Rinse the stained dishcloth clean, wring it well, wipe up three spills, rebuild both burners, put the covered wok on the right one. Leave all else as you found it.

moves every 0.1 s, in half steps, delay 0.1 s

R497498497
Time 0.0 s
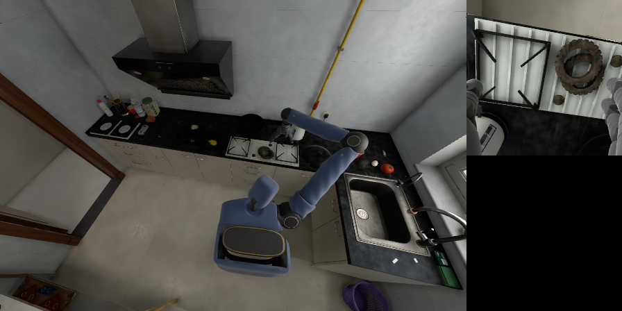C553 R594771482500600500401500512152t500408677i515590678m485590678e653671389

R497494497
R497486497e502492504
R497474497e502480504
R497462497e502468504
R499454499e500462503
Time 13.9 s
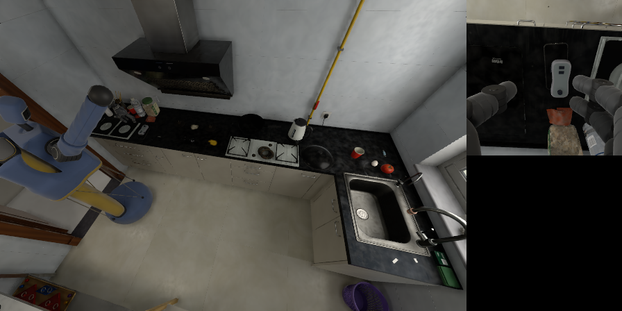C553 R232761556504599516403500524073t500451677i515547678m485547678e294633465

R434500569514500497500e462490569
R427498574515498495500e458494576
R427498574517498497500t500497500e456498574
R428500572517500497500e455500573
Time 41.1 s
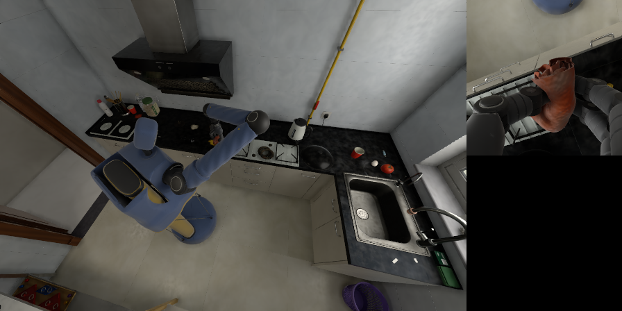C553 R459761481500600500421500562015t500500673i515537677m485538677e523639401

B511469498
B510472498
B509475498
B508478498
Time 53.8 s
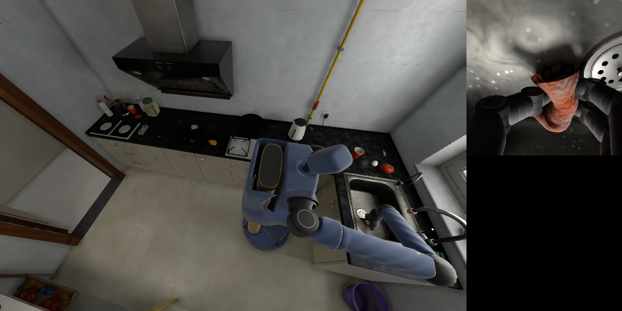C553 R770868327537592492522499598013t500501673i515537677m485537677e707723252

hold
Rt500518490
Rt500502497i500489498m500489498
Rt500471504i500503501m500502500
Rt500456504i500513501m500512501
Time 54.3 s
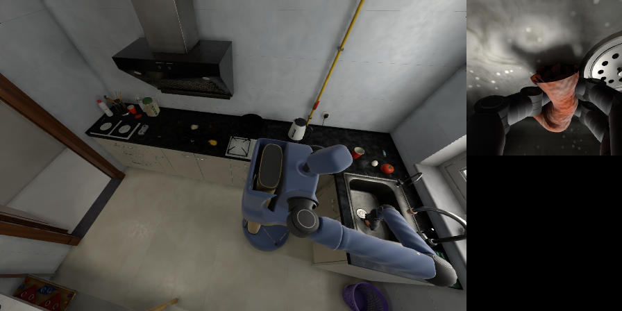C553 R770868327537592492522499598016t500498674i515536677m485537678e707723252

Rt500452502i500516501m500515501
Rt500465498i500516501m500514500
Rt500485498i500515501m500506499
Rt500498500i500514502m500501500
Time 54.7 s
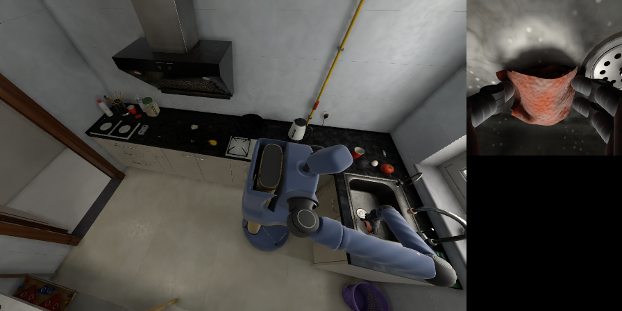C553 R771869327538592492522499597079t500446676i515545677m485551678e707724252

Ri500513502
hold
Ri500510501m500499500
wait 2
R497478503t500508500i500494501m500492500
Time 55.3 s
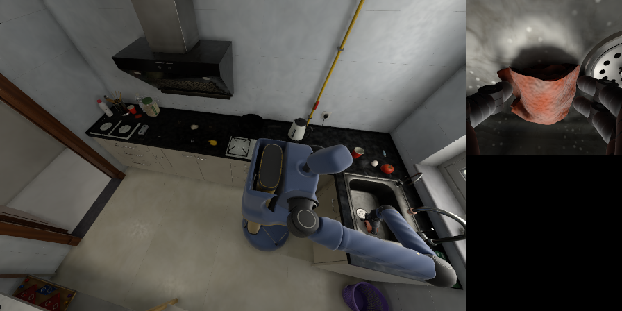C553 R771869327538592492522499597082t500448677i515552678m485551678e707723251

R497450503496500499500t500512500i500489500m500488500
R499424501497500497500t500512500i500489500m500488500e500450494
R499410499498498496500t500512500i500488500m500488500e495438487
R498400493497496492500t500512500i500488500m500488500e490436479
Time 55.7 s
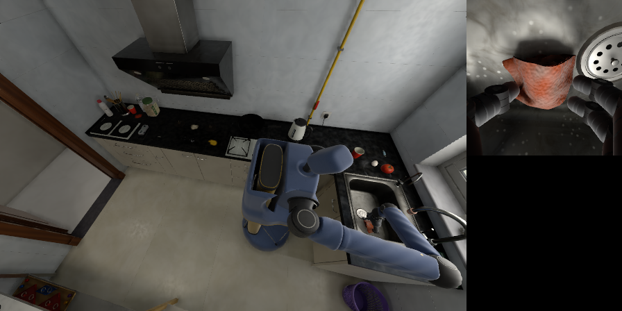C553 R771860327539592492522500598062t500458677i515544678m485541678e707718250

R498398487495494485500t500507500i500488500m500489500e484432473
R501398482495492479500t500506500i500494500m500495500e478434465
R501398476494490475500i500494500m500497500e472438457
R504400470495488470500t500503499i500498499m500498499e465442447
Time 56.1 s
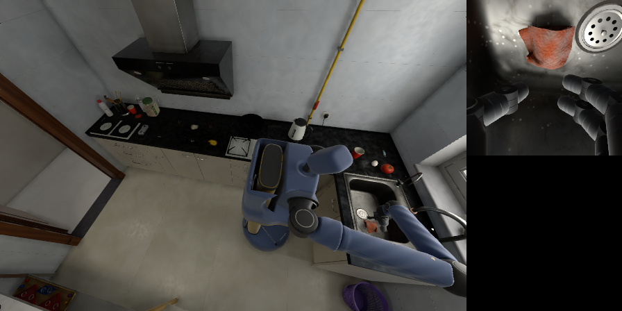C553 R771839324548587492518500598040t500468677i515532678m485529678e703702244

R509408464497486469500t500506498i500495499m500494499e456452433
R515422459498484468500t500501500i500497500m500499500e449470420
R520432453499484466500e442484411
R522442451499482466500e436496405
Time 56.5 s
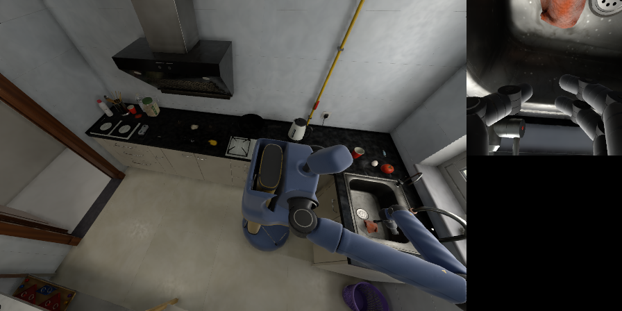C553 R773820316567574495508499600031t500474676i515528678m485525678e694691231

R523446453499482466500e430504402
R523448453501482467500t500499500e426518401
R522450454501484467500e419546394
R518458461502486472500e424564405
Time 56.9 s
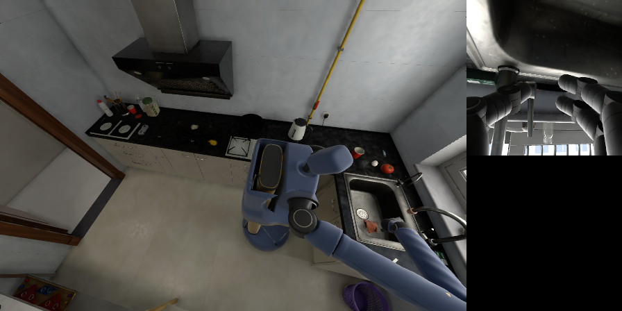C553 R779808306582557504495499600033t500472677i515527678m485527678e681690213

R513470469502488477500e438566426
R510480484500492486500e461546454
hold
hold
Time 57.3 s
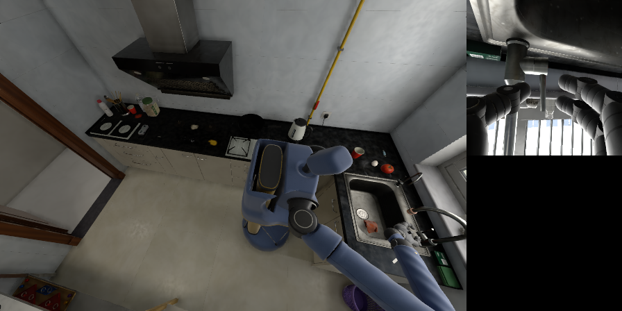C553 R782801299589544511488500599034t500471677i515527678m485527678e669701198

hold
hold
hold
R497498500
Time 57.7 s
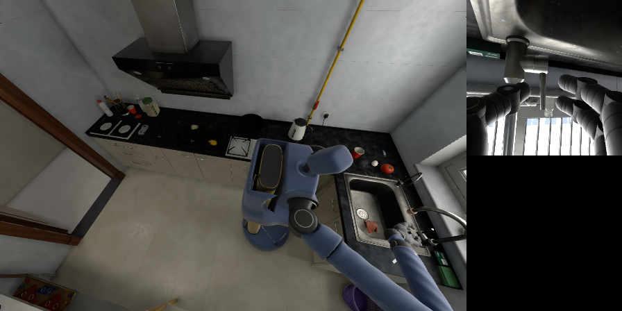C553 R783801299590543511488501599034t500471677i515527678m485527678e668701198

hold
R499498501
hold
hold
R518496504e500524497
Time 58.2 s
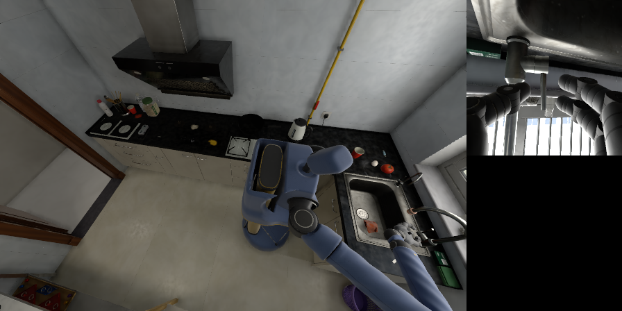C553 R782801299590543511487500599034t500471677i515527678m485527678e668702197

R541496506e503542497
R560496507e514536508
R568496510e527512523
R567494511e530502529
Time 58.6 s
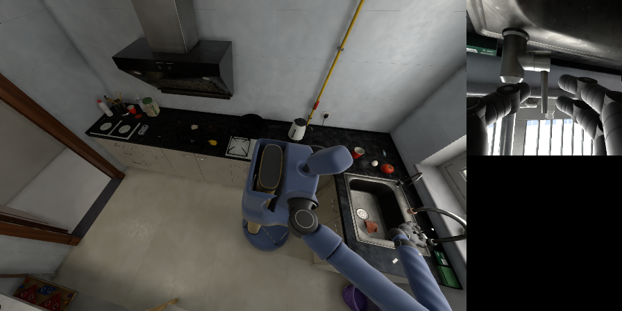C553 R792800300590543511488500599034t500471677i515527678m485527678e670707198

R555496512e526506525
R548494507e522504521
R541494506
R535498506
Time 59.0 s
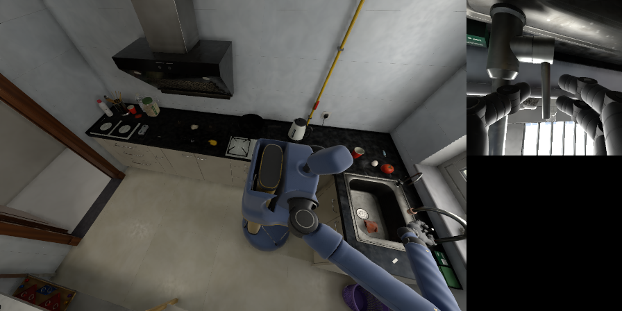C553 R804800301590543511487500599034t500471677i515527678m485527678e676707204

R531498508
R520496505
hold
Rt500497501
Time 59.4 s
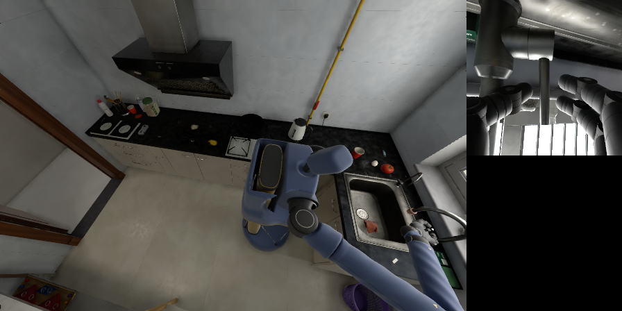C553 R809800302590543511488500599031t500474676i515527678m485527678e679708207

R503496497t500496501
Rt500502501i500495500m500496500
Rt500503501m500495500
Rt500504501i500495500m500495500
Rt500504500i500495500m500495500
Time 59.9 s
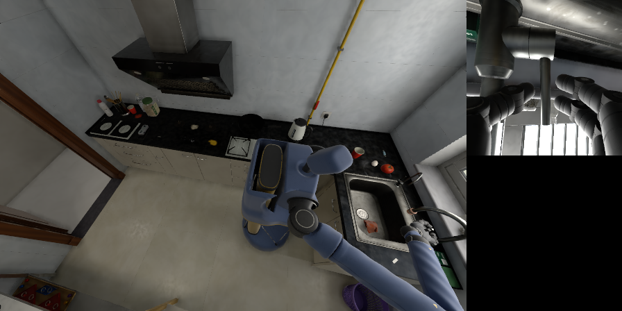C553 R809800302590543511488500599024t500477676i515523678m485523678e679708207

Rt500505500i500495500m500495500
Rt500505500i500495500m500495500
Rt500505500i500494500m500495500
Rt500505500i500494500m500495500
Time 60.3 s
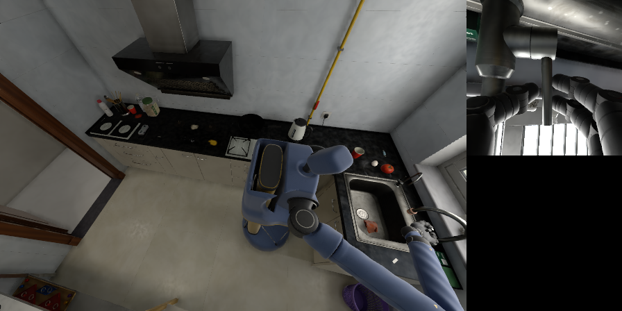C553 R810800302590543511488500599013t500483677i515518678m485518678e679708207

Rt500505500i500494500m500495500
Rt500505500i500494500m500495500
Rt500505500i500499499m500495500
Rt500504500i500500499m500495500
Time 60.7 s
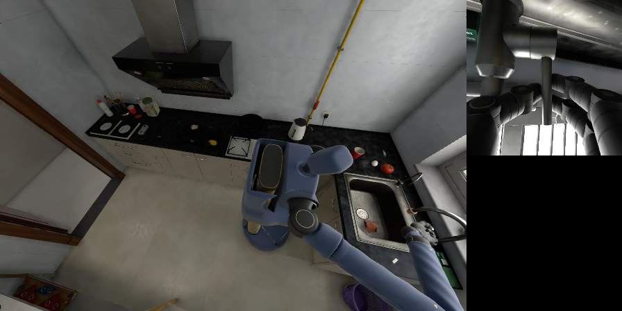C553 R810800302590543511487500599001t500489677i515513679m485512678e679708207

Rt500501500i500497499m500499500
Rt500505497i500491497m500496498
Rt500511494i500486495m500492496
Rt500509495i500488495m500493496
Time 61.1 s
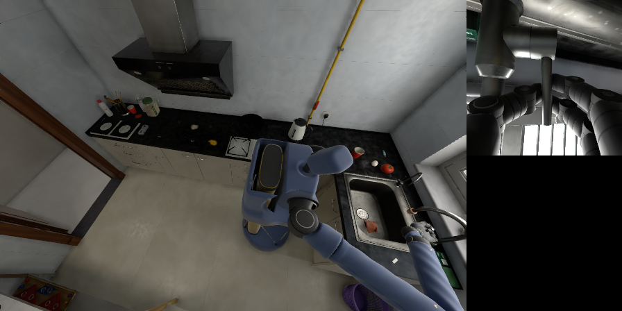C553 R810800302590543511487500599000t500492676i515512678m485508677e679708207

Rt500510495i500488495m500493497
R496496502500500500500t500511494i500489495m500492496
Rt500513493i500487494m500490495
Rt500516491i500485493m500487494
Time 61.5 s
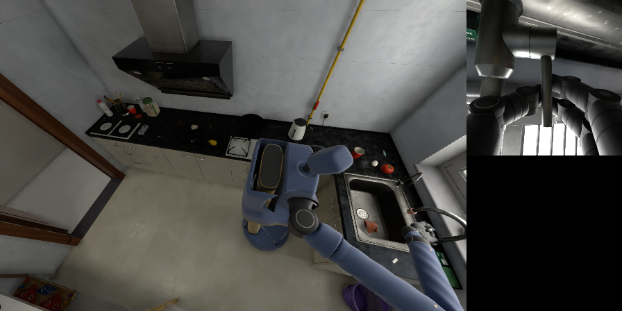C553 R810800302590543511488500599000t500496674i515508677m485506676e679708207

R492498500t500517490i500484492m500486493
R486498500i500484492
R482500499t500517490i500483492m500485493
R482500499e494496494
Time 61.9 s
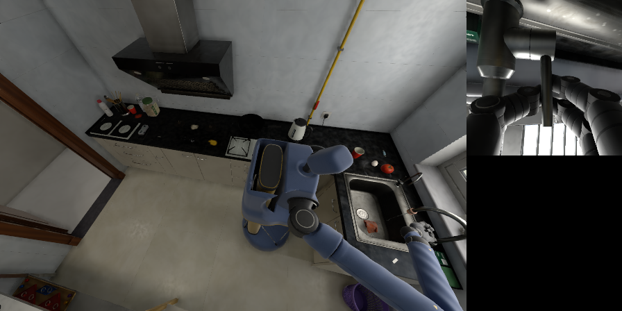C553 R808800302590543511488500599000t500497673i515507676m485506676e678708206

R486498500e497498497
hold
hold
hold
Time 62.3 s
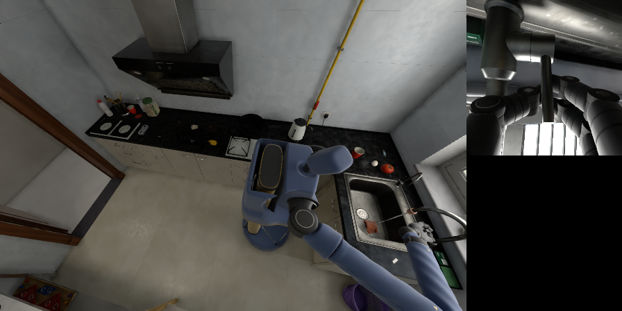C553 R806801302590543511488500599000t500497673i515506676m485505676e677708205

hold
hold
Rm500486493
Rt500507495i500493496m500494497
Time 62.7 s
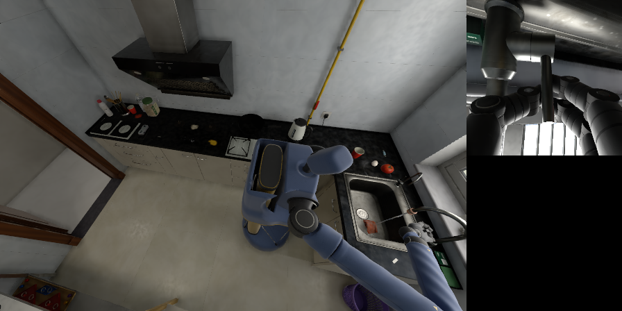C553 R806800302590543511488500599000t500497673i515506676m485505676e677708205

Rt500489501i500509500m500510501
Rt500479502i500517501m500518502
Rt500477504i500519502m500519503
Ri500515502m500514502
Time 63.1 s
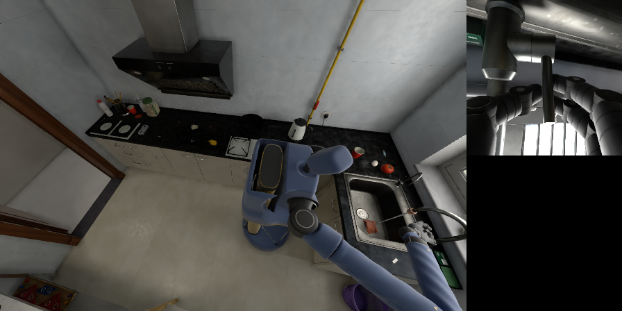C553 R806801301590543511488500599011t500483674i515516677m485517677e677708205

Ri500507501
hold
R499498501
Ri500499500m500499500
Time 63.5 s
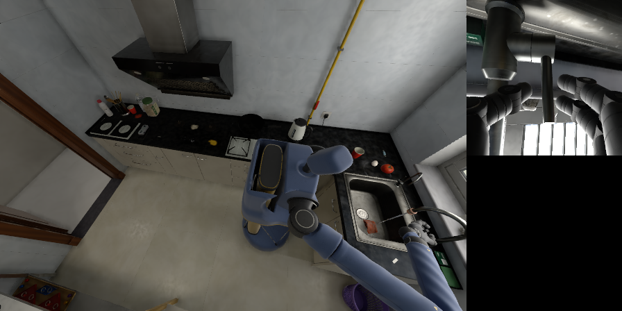C553 R806801301590543511488500599031t500473677i515526678m485527678e677708205

hold
Rt500501500
hold
hold
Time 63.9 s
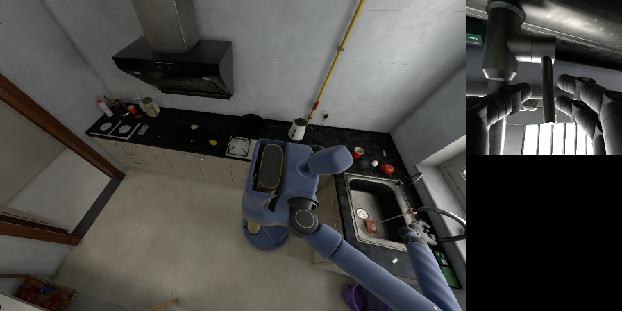C553 R806801301590543511487500599030t500473677i515525678m485526678e677708205

hold
hold
hold
hold
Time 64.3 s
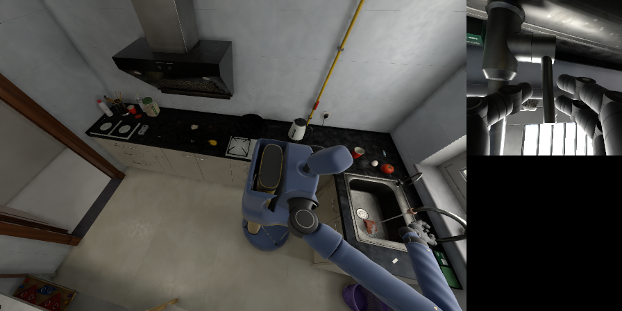C553 R806801301590543511487500599030t500473677i515525678m485526678e677708205

R494498503t500499500i500501500
R470502502t500491500i500509500m500509500
R442506500500502503500t500482500i500517500m500517500e477498478
R412510496499502507500t500482500i500518500m500519500e468494470
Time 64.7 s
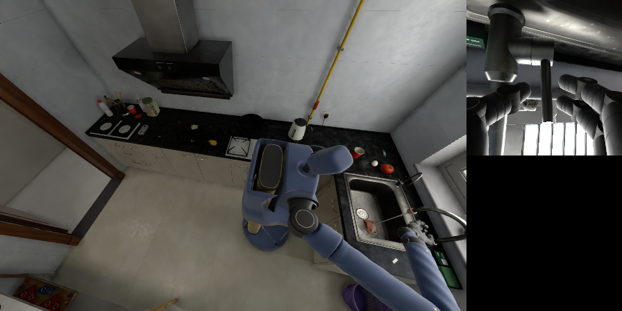C553 R802802301590543511488500599039t500468677i515530678m485530678e676708204

R397510498499502507500e464498465
R388514501499502510500e465502467
R391524507499504513500e477504478
R413530522499508521500e507498507
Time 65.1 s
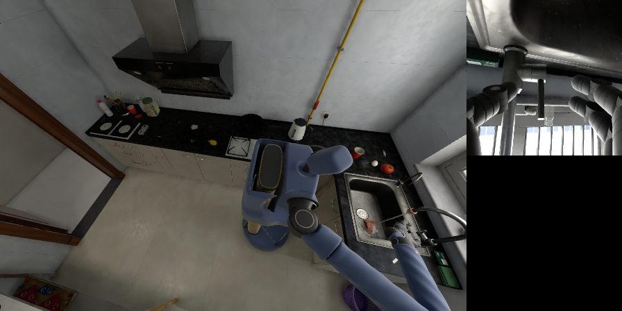C553 R781805300587548509489500599069t500454677i515545678m485545678e669707198

R430538535498510528500e536496535
R446544548498512534500e564490564
R456548552498514537500e580488585
R463552553499516538500e585492596
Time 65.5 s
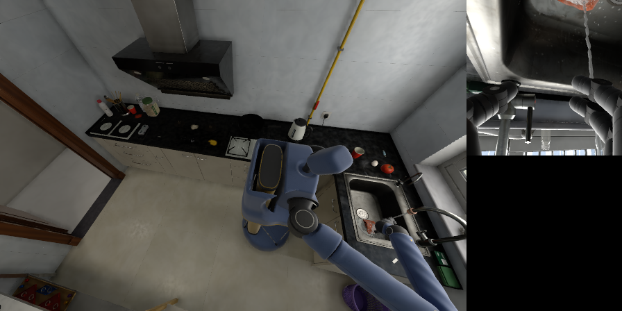C553 R766814308576565504496499600069t500453677i515545678m485546678e675706203

R466556553498518540500
R477566553499518538500
R490580554499520538500e570534598
R503592552501520537500e561550592
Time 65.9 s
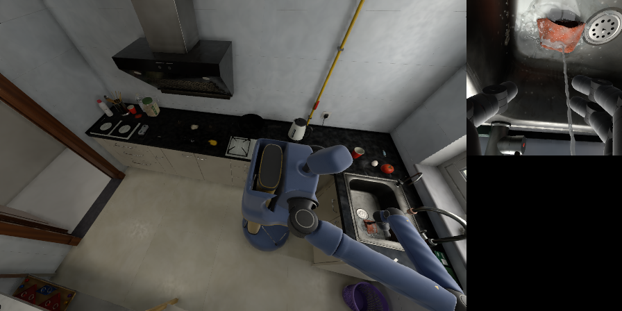C553 R760828318557582497508499600069t500453677i515545678m485546678e691707222

R512594551502518532500e551560582
R515584539503514525500e534560560
R512564528503512520500e524546545
R506536517502508513500e513532527
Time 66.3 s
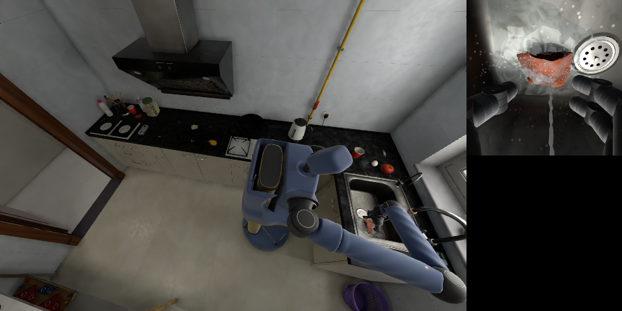C553 R762848327537593493520500598069t500453677i515545678m485546678e702718239

R502512510e506516508
Re501506499
R499498501
hold
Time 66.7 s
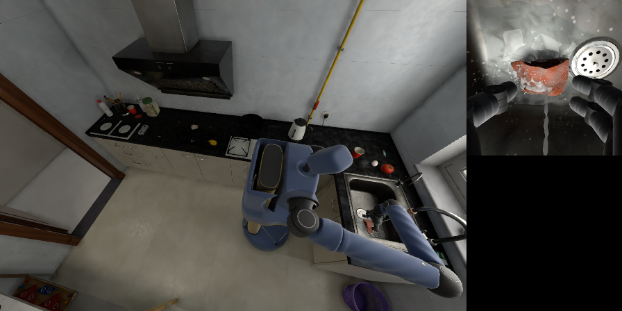C553 R762851328533594492522500597069t500453677i515545678m485546678e704721243

hold
hold
hold
hold
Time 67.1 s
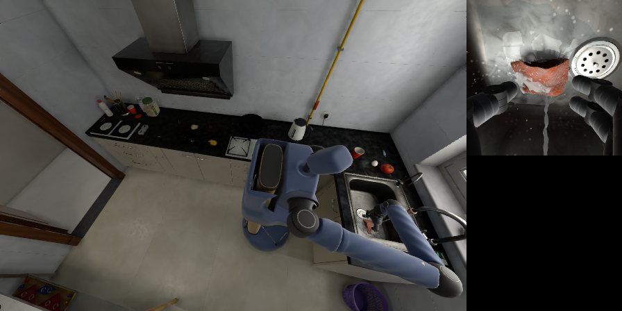C553 R763851329533594492522500597069t500453677i515545678m485546678e704721243

hold
hold
hold
hold
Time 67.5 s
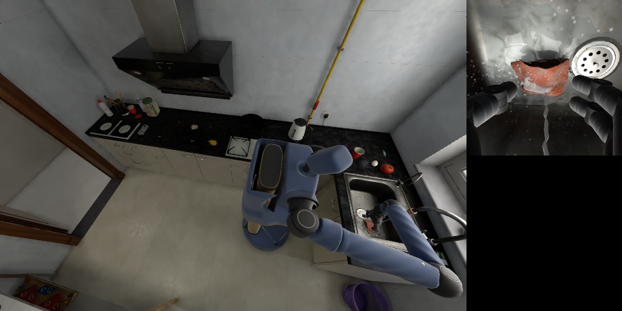C553 R763851328533594492522500597069t500453677i515545678m485546678e704721243

hold
hold
hold
hold
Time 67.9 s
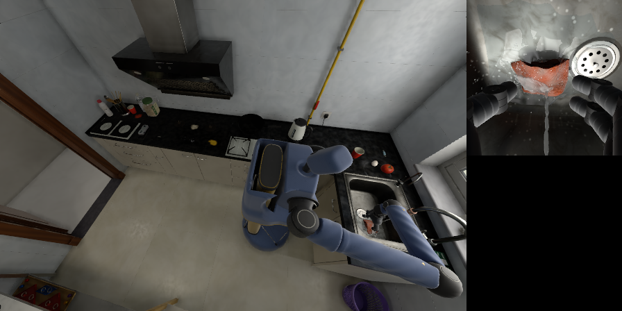C553 R762851328533594492522500597069t500453677i515545678m485546678e704721243

hold
hold
hold
hold
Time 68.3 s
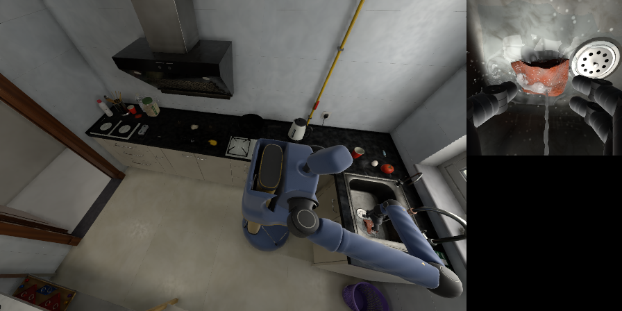C553 R762851328533594492522500597069t500453677i515545678m485546678e704721243

hold
hold
hold
hold
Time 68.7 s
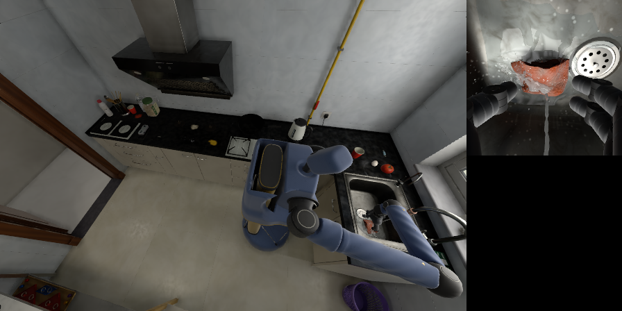C553 R762851328533594492522500597069t500453677i515545678m485546678e704721243

hold
hold
hold
hold
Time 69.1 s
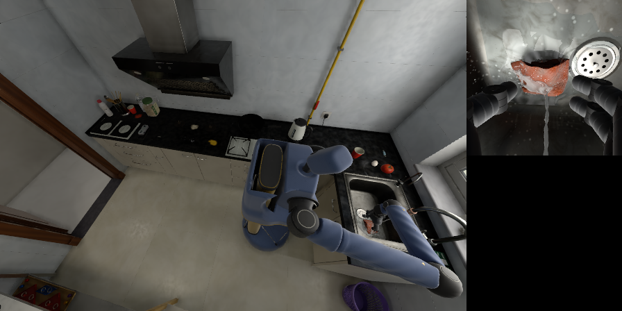C553 R762851328533594492522500597069t500453677i515545678m485546678e704721243

hold
hold
hold
hold
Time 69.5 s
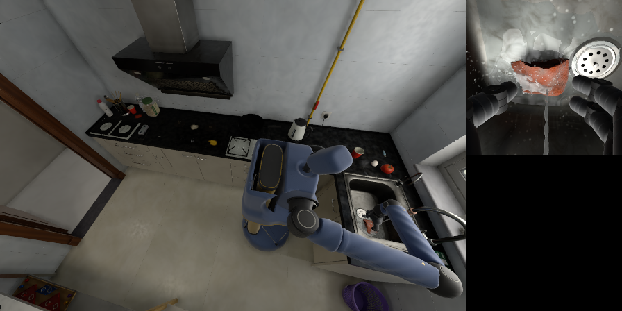C553 R762851328533594492522500597069t500453677i515545678m485546678e704721243

hold
hold
hold
hold
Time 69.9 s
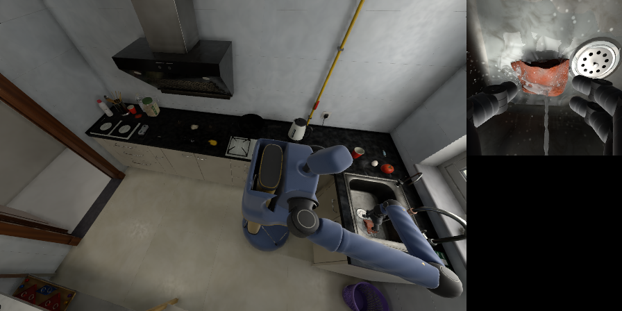C553 R762851328533594492522500597069t500453677i515545678m485546678e704721243

hold
hold
hold
hold
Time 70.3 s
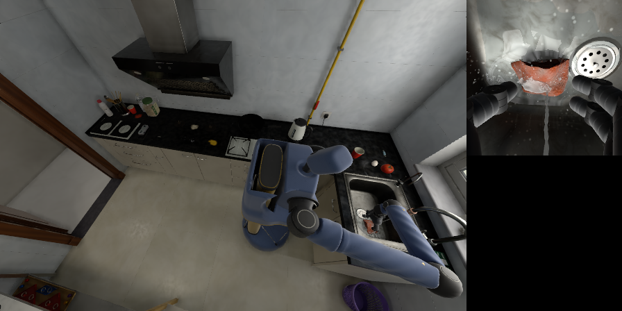C553 R762851328533594492522500597069t500453677i515545678m485546678e704721243

hold
hold
hold
hold
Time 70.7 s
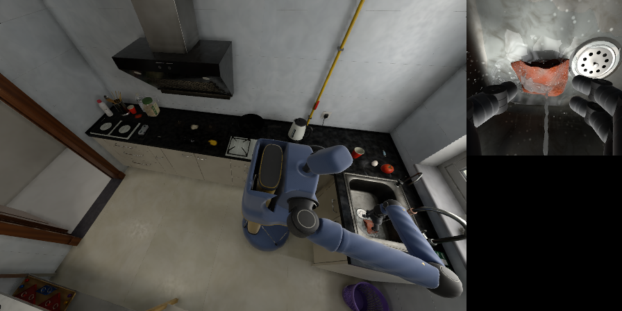C553 R762851328533594492522500597069t500453677i515545678m485546678e704721243

hold
hold
hold
hold
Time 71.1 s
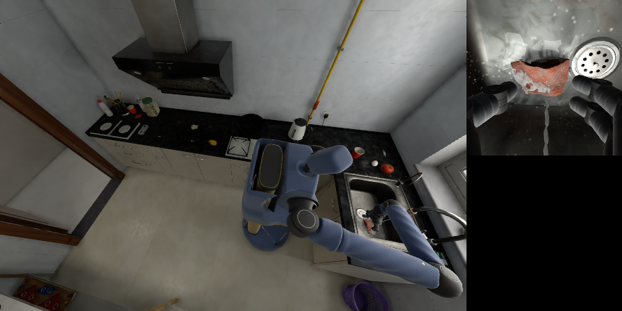C553 R762851328533594492522500597069t500453677i515545678m485546678e704721243

hold
R504516498
R511534494
R515550493
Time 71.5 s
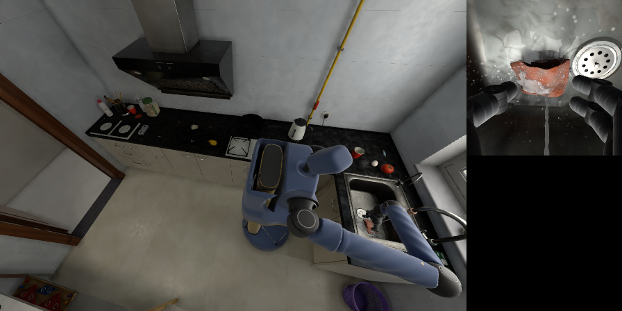C553 R763854328533594492523500597069t500453677i515545678m485546678e704722243

R520550494
R518546495e500532506
R517540497e502526510
R516534498
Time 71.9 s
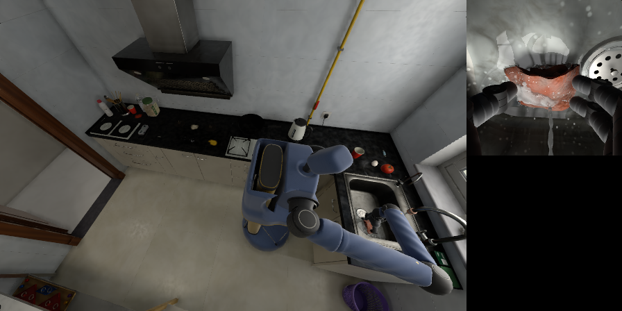C553 R767864326533594492522500597069t500453677i515545678m485546678e704730245

R511530500
R508514500
hold
Ri500502501
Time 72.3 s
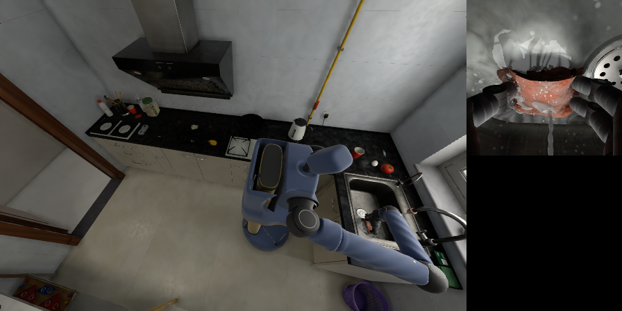C553 R770869326533594493522499597069t500453677i515544677m485546678e704733246

Ri500502501
hold
hold
Rt500503500i500499502m500497500
